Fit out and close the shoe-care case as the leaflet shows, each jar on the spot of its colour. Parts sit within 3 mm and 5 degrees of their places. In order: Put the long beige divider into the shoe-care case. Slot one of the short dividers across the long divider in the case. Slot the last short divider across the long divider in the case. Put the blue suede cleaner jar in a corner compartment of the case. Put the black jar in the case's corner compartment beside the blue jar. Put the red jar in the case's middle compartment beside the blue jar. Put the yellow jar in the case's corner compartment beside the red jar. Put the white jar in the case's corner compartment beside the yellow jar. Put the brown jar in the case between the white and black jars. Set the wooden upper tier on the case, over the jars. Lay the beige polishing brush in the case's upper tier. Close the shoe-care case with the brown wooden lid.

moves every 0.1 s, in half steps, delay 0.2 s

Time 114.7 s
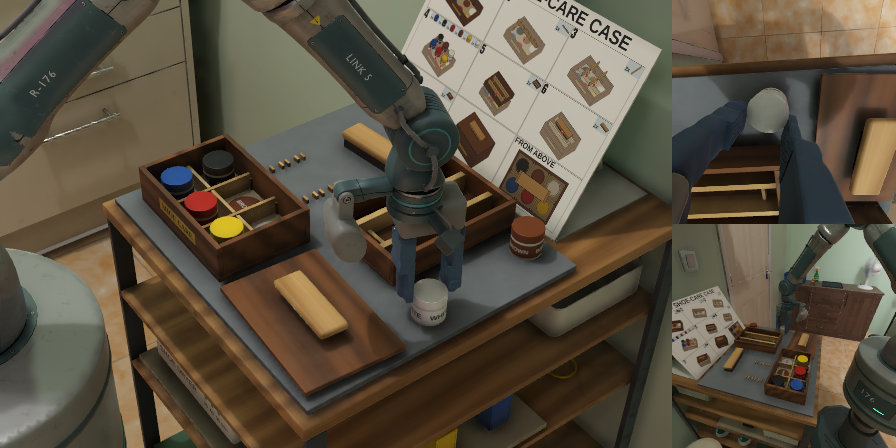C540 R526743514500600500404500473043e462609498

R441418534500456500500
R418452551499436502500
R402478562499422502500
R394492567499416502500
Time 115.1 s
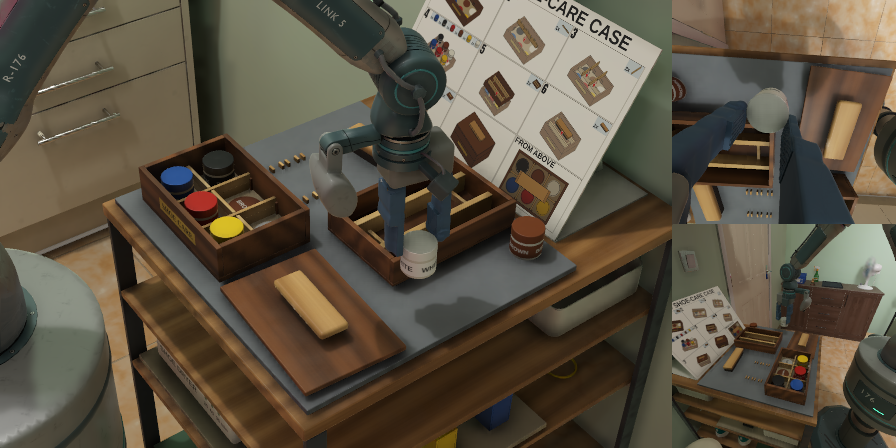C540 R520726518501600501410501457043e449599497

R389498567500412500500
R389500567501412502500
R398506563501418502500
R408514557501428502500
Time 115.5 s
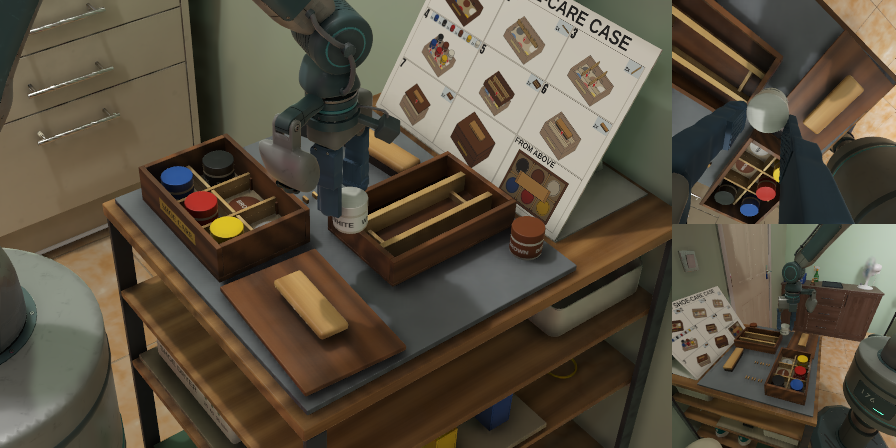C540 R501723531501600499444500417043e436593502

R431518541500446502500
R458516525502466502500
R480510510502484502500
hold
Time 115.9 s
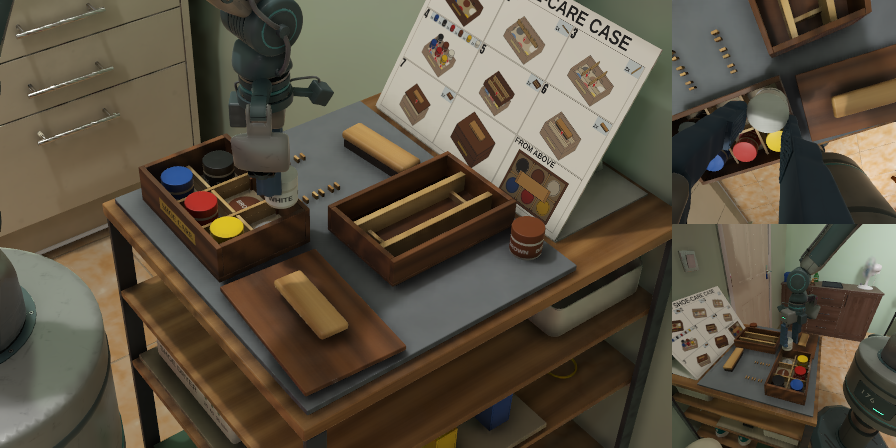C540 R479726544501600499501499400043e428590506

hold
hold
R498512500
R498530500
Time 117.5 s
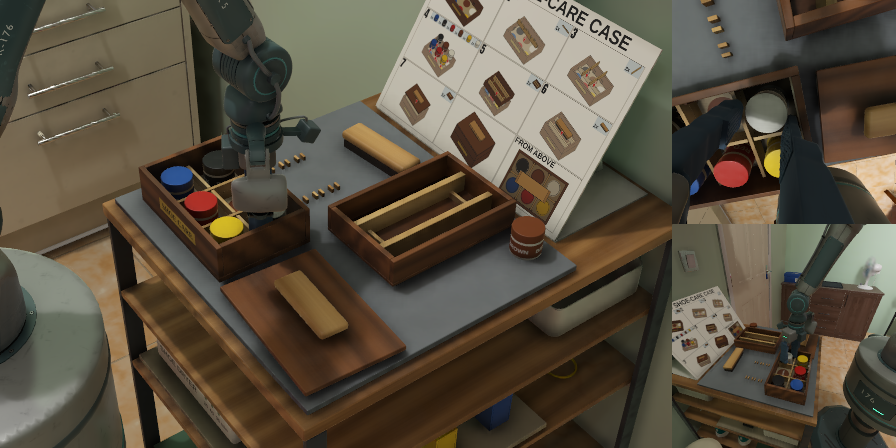C540 R477743546500600500508500400049e437597515

hold
R498474498
R498452498
R498440498
R500446498500502500507
R514466497500510502500
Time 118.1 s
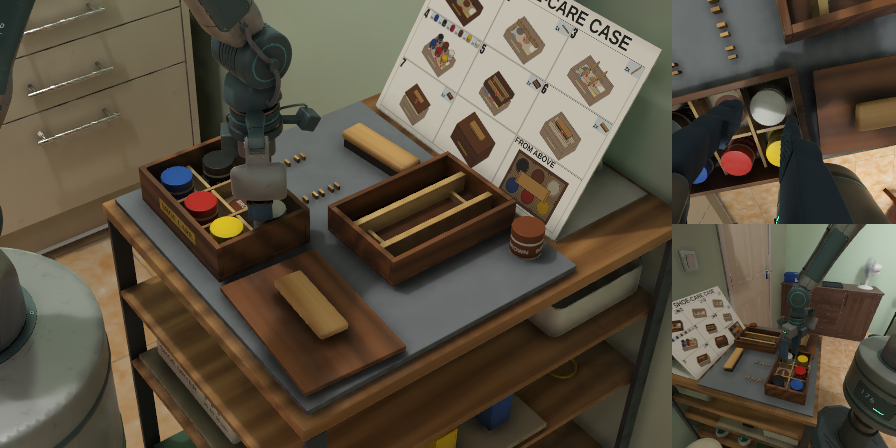C540 R477738546500600500508500400049e434595512

R532488496500524502500
R564498497500546500500
R590498498500566500500
R610498496500578500500
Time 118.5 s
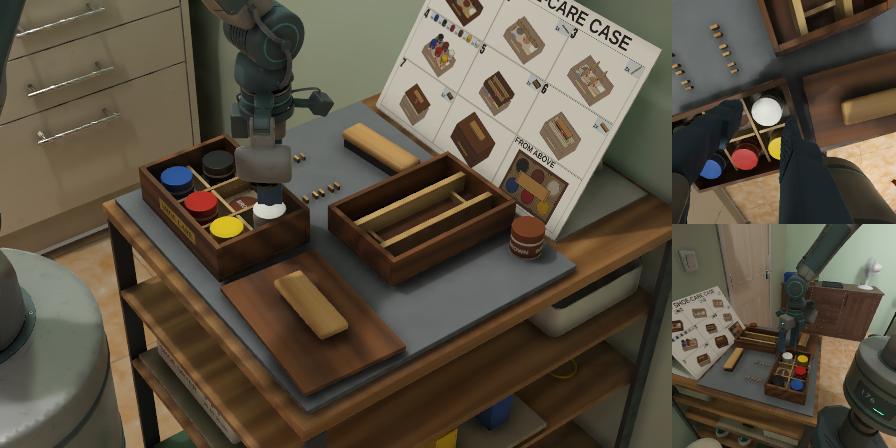C540 R482731545500600500496500400049e432593509

R619498497500586500500
R622498497499590498500
R623496496501590497500
R623496497500588497500
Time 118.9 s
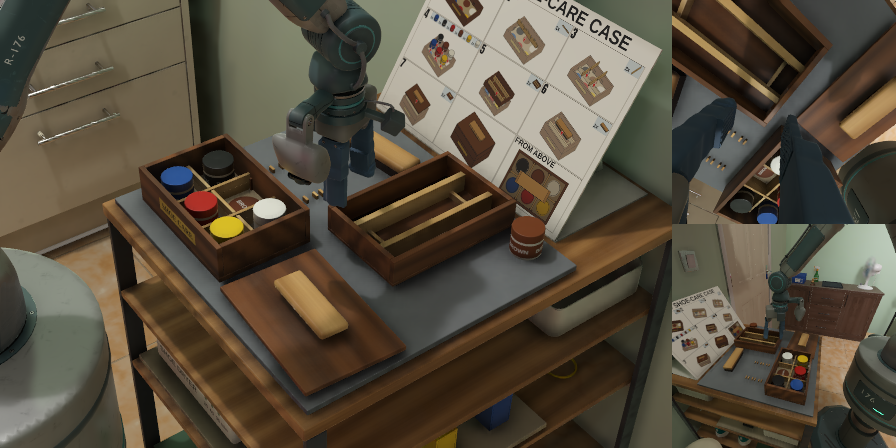C540 R506731545499600500440499420056e445600510

R623498496500588497500
R624498496501590498500
R622498497501590498500
R616506498500584498500
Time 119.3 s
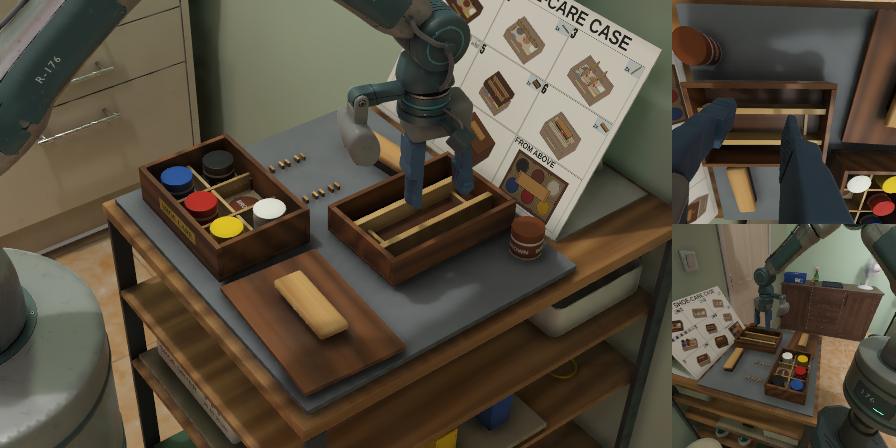C540 R533731545499600500403499474056e459611511

R604516497500574498500
R574518497500554498500
R545516498501534496500
R517508500500516496500
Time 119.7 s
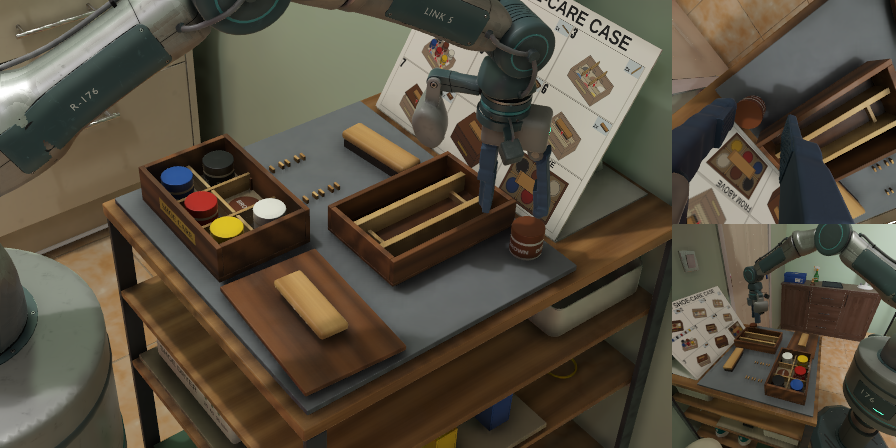C540 R554732545499600500404499527056e474629512

hold
hold
hold
R498512501
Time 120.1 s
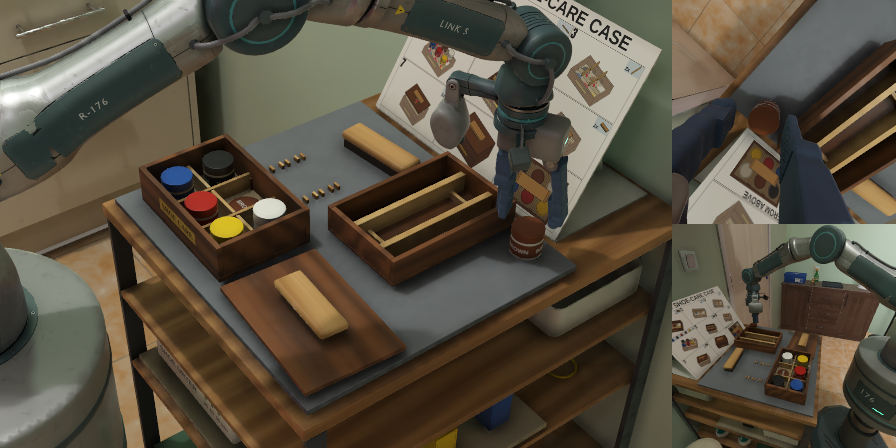C540 R560735544500600500409500542056e478635512

R498528501
R497530499
R499522498
R498520496
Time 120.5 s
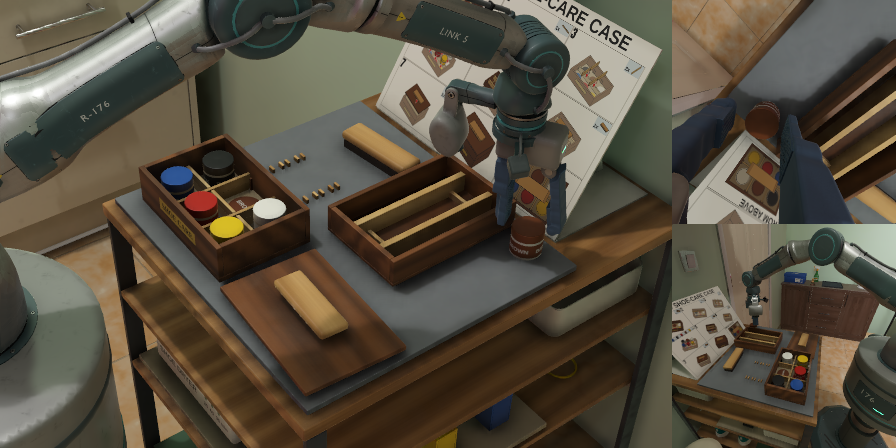C540 R561739545500600500409500542056e478637513

R501520497
R501512497
R501504497
hold
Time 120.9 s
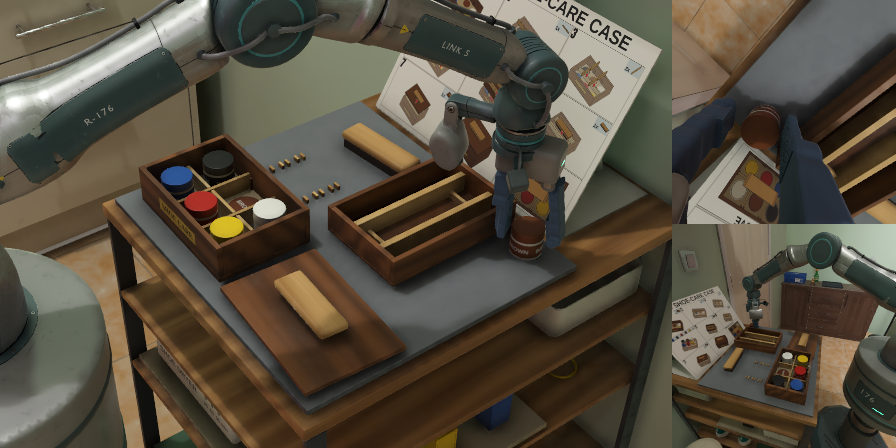C540 R561744545500600500409500542056e480640513

hold
R497496499500500500460
R497496499500500500460
R497498497500500500460
R497498497500500500460
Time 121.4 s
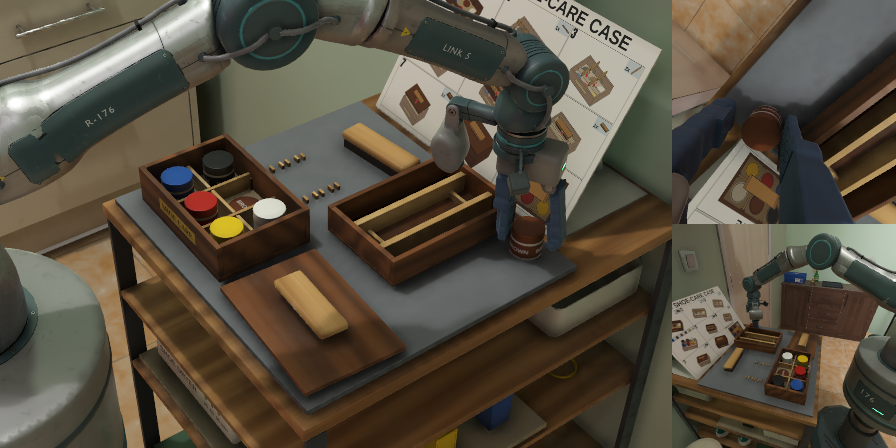C540 R561745545500600500409500542056e480640513

R497498497500500500490
R497498499500500500490
R497498499500500500490
hold
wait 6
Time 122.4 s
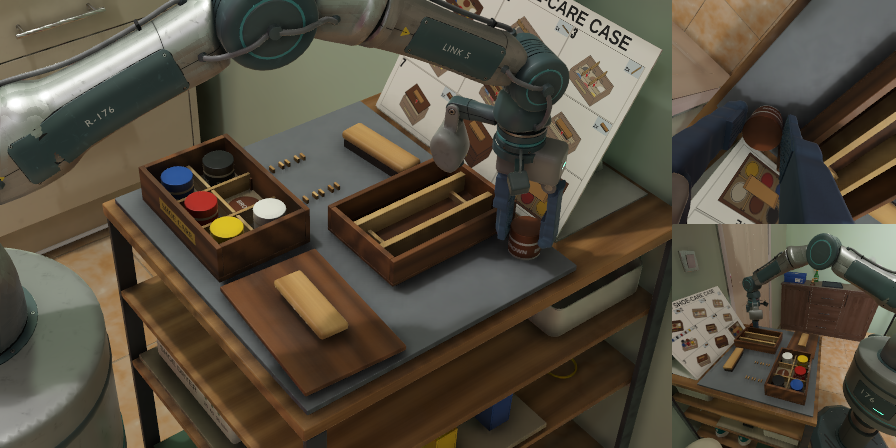C540 R561745545500600500409500542044e480640513

R499474498
R495448498
R483414501502504499500
R464398508500510500500
R435414518500520500500
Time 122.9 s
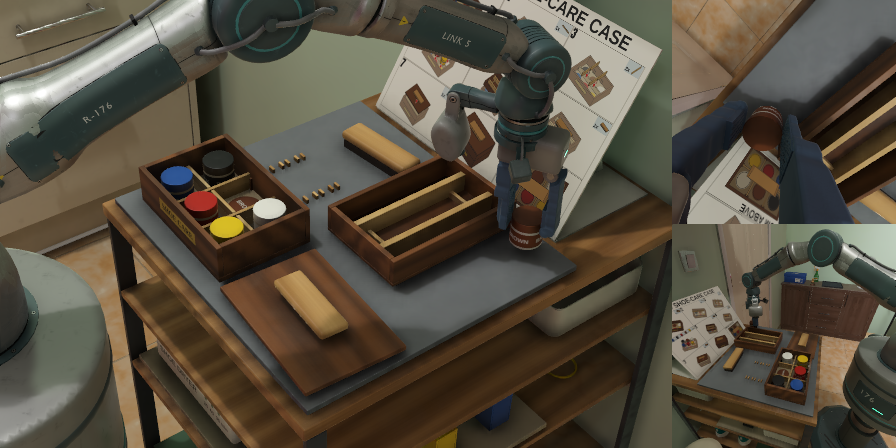C540 R561738545500600500409500542044e479638513

R407450525500530500500
R388478529501536502500
R380490532501538502500
R375496534501538502500
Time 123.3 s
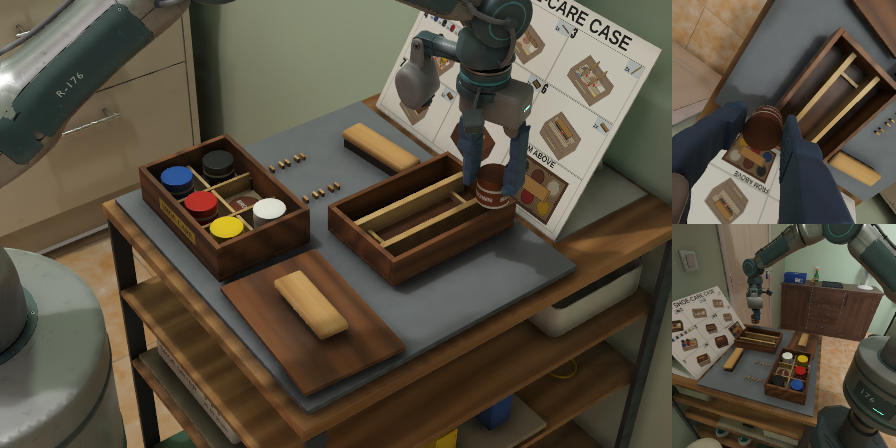C540 R546724549501600500418501557044e468621513

R374496533500538503500
R374496533500538503500
R376498534502538501500
R376498533500538500500
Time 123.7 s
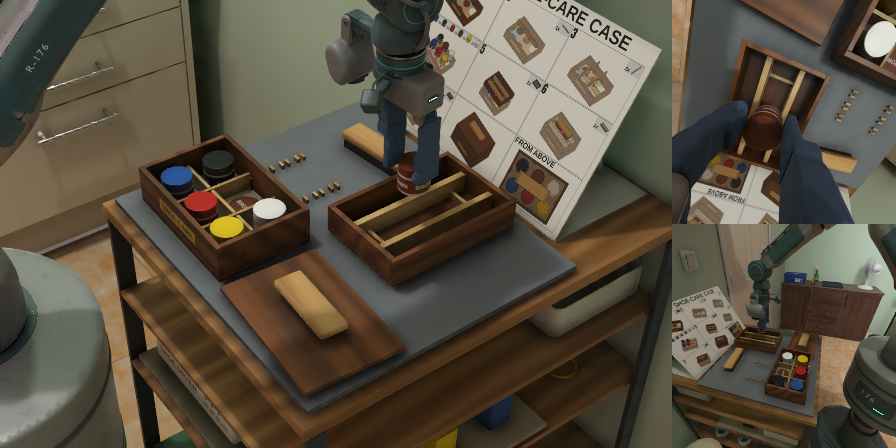C540 R519723556501600500437500578044e453607515

R374496534500538500500
R375496535501538503500
R378498533501538503500
R385506530501536503500
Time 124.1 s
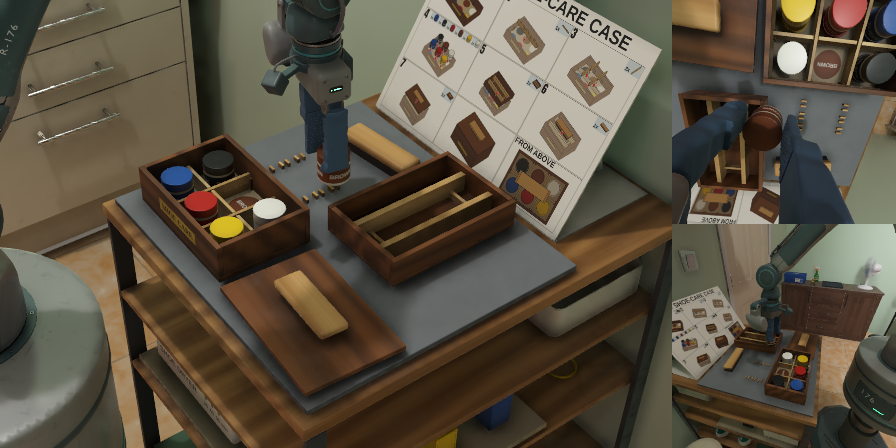C540 R493723564501600500462501593044e438598516

R396512528502532501500
R424516520500524502500
R451516513500516502500
R479510506
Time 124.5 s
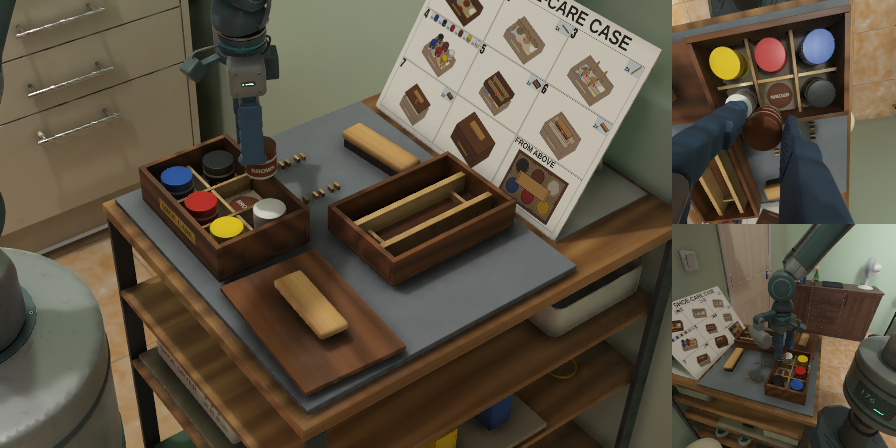C540 R470725570501600500486500599044e426594518

hold
hold
hold
hold
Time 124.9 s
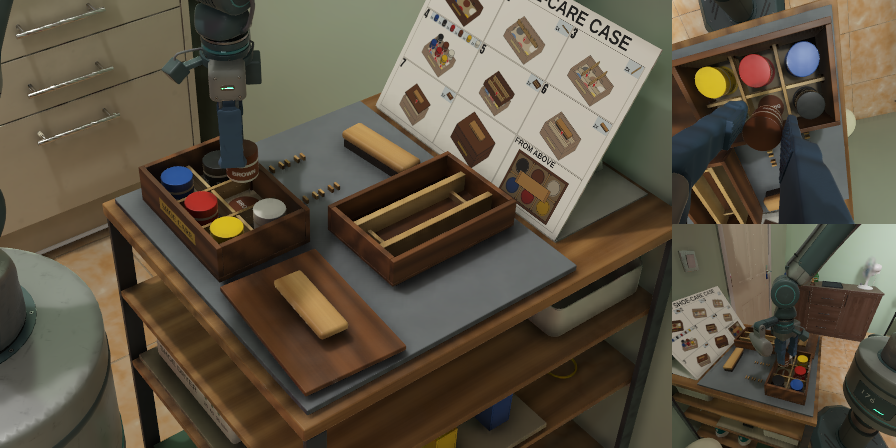C540 R466728571500600500491500600044e425594520

R498512500
R498530500
R498552500
R498562498
R498552498
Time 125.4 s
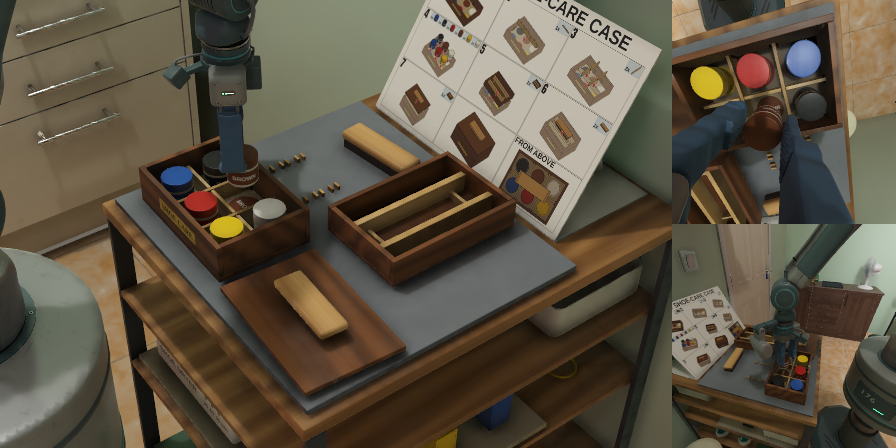C540 R466731572500600500491500600044e426595522

R498530498
R498512498
R498504498500500500510
R498500498500500500505
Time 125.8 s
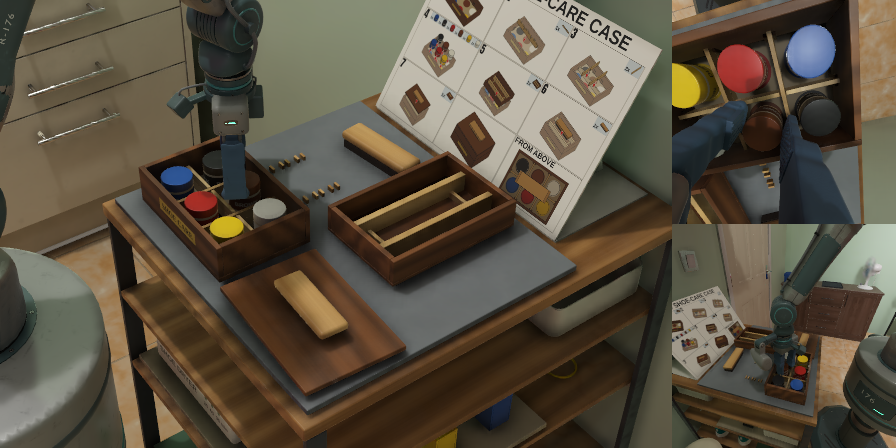C540 R466742572500600500491500600044e431600528

hold
hold
hold
hold
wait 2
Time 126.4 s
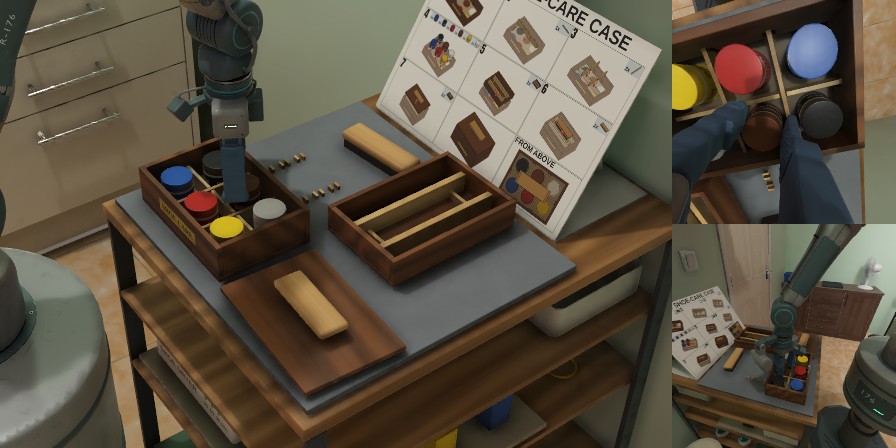C540 R466743572500600500491500600044e431601528

hold
hold
R498474500
R498452500
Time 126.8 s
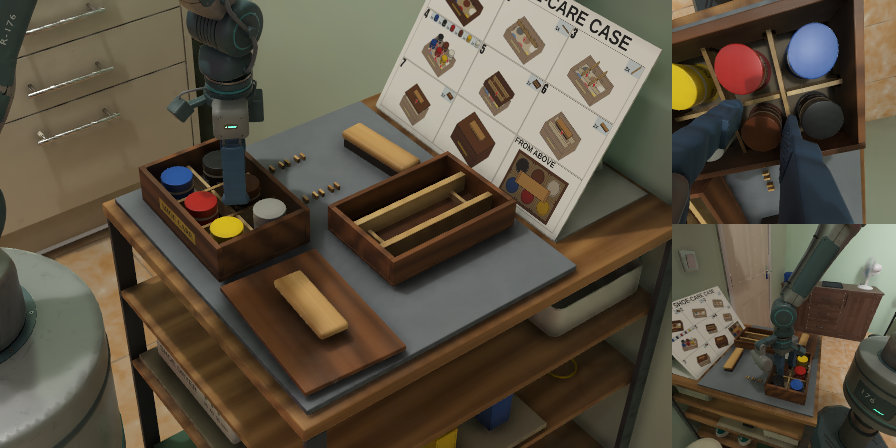C540 R466743572500600500491500600049e431601528

R498438500
R500444498500500500503
R514464497500496500500
R535486495500492500514
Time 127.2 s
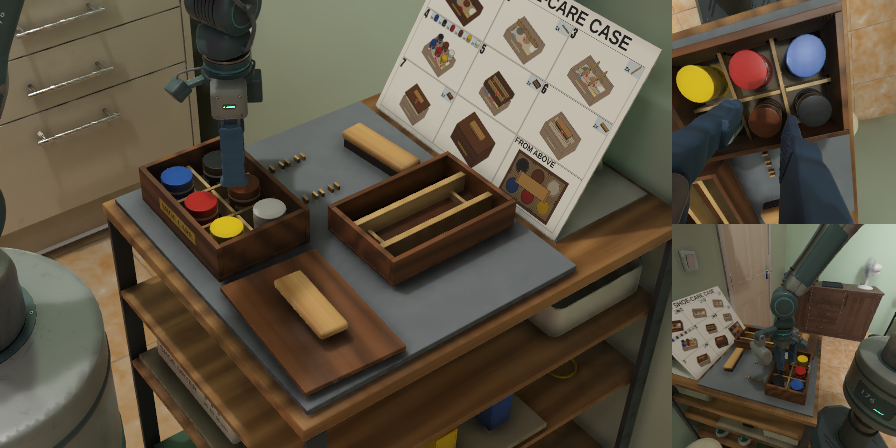C540 R466733572500600500491500600049e428597524

R567498489500482500500
R597500483500474500514
R619498480500470500500
R629498481500468498500
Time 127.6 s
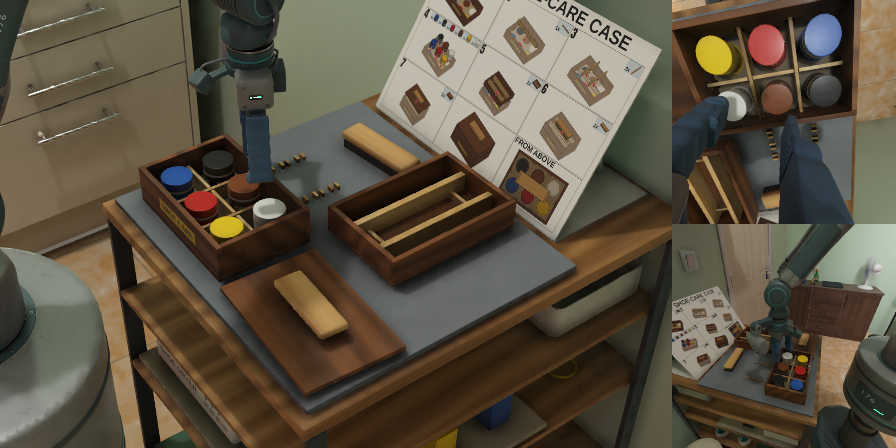C540 R476731570500600500482500598067e430597522

R632496478501466498500
R630498477501466498500
R623504480501468498500
R609508482499472497500
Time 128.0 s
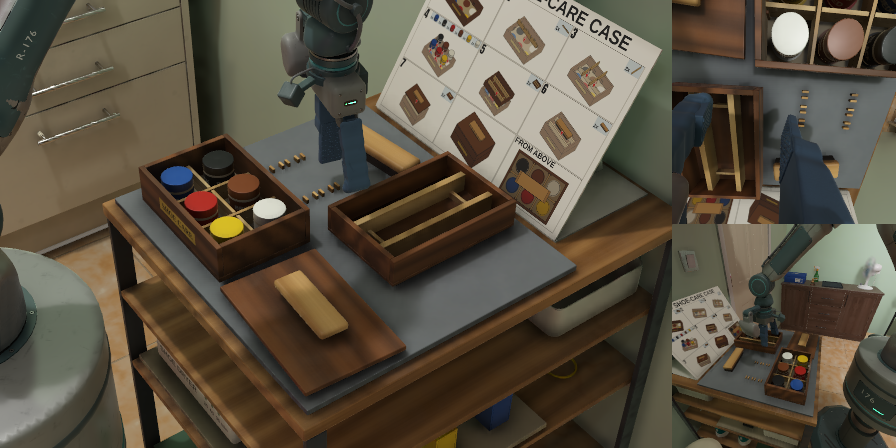C540 R501731567499600500461499592077e445604521

R580510488499480497500
R549510491499488497500
R521506495499494497500
hold
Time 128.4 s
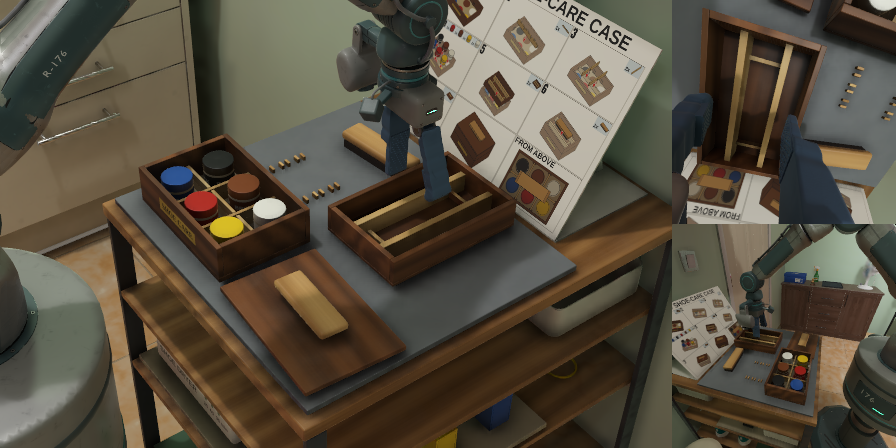C540 R524733564499600500444499583077e458615521

hold
hold
R498512499
R497530500
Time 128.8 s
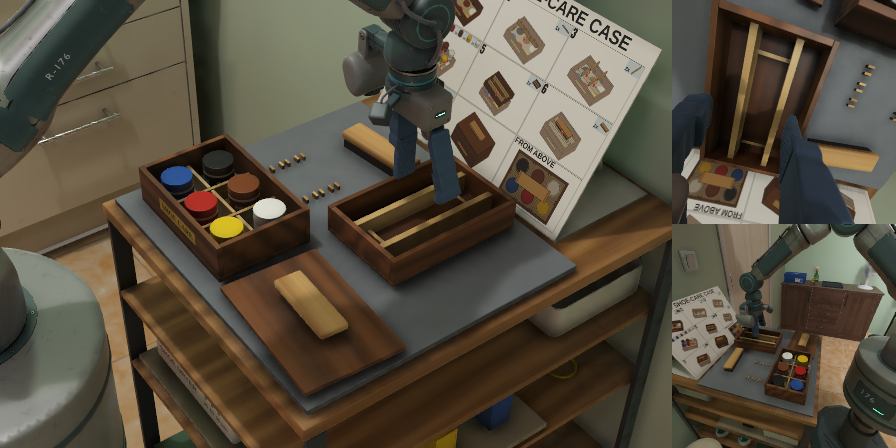C540 R527734563500600500441500581077e459616521

R497548500
R498554499
R498546496
R500528497
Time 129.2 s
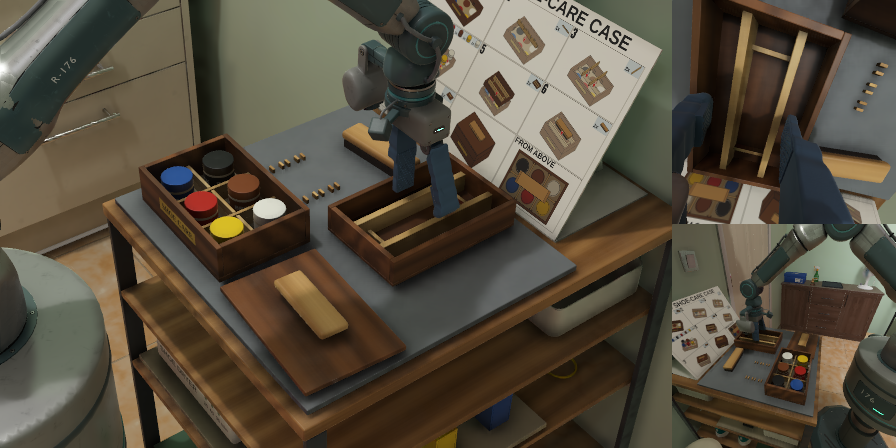C540 R527742563500600500441500581077e461619522

R501512496
R501502496
hold
R497498498
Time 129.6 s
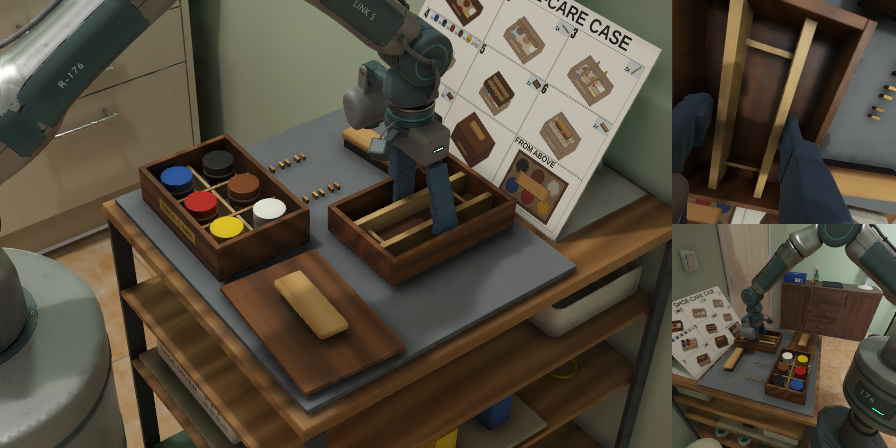C540 R527748563500600500441500581077e464623524

R497498498500500500460
R498498499500500500460
R498496499501500498460
hold
R497496498500500500460
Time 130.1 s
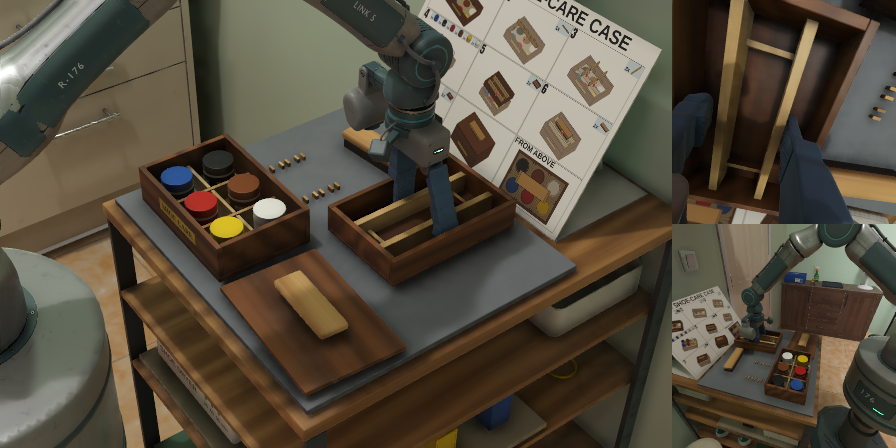C540 R527748563500600500441500581071e464623524

R498496499500500500490
R498496499500500500490
R498496499500500500490
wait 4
R497474498
R497446498500502500500
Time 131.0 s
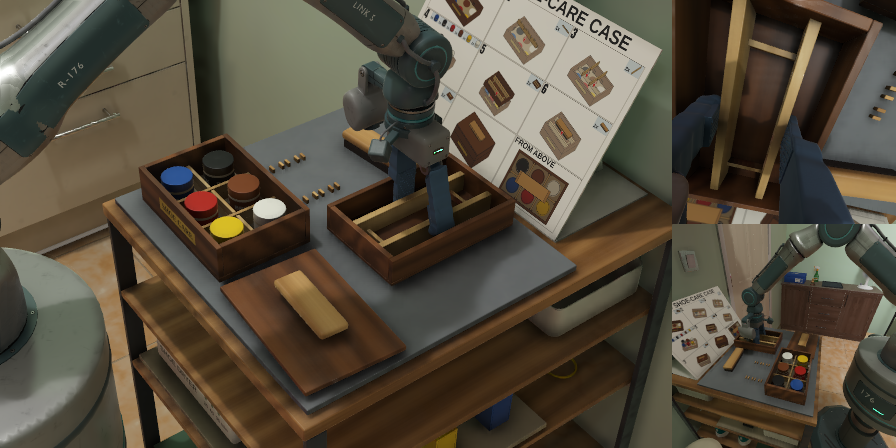C540 R527748563500600500441500581068e464623523

R487410498500510500500
R470392498500520500500
R442404500498540499500
R417436501498558499500
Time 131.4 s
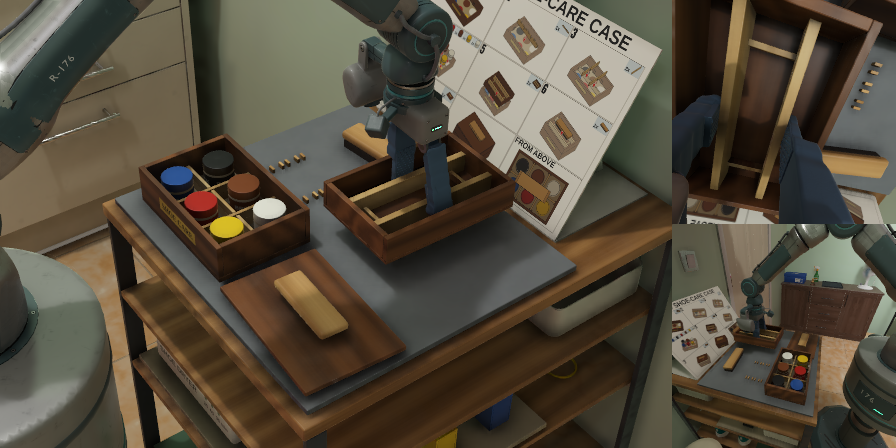C540 R525735563500600501446499584068e460618521

R400468500500572500500
R392486501500578500500
R390496500500580502500
R390496500500580502500
